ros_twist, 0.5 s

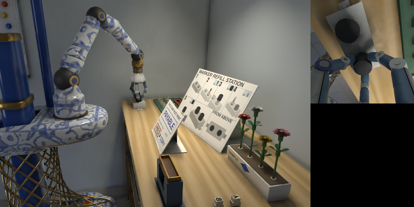R 415 284 70, 0 0 -100, 67 -74 0, 36, tips 0 -25 146, 25 6 146, -20 19 146. Base. Camera 267 -1120 488, 17 93 -31, 98 -18 0

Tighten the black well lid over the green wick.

twist: {linear: {x: -0.002, y: 0.001, z: 0.066}, angular: {x: 0.00, y: 0.00, z: 0.04}}
gripper: {position: 0.070}
thumb: {thumb_x: 0.000, thumb_y: -0.034, thumb_z: 0.000}
index: {index_x: 0.029, index_y: 0.028, index_z: 0.001}
middle: {middle_x: -0.031, middle_y: 0.009, middle_z: 0.000}
cmd_vel: {linear: {x: 0.000, y: 0.000}, angular: {z: 0.000}}
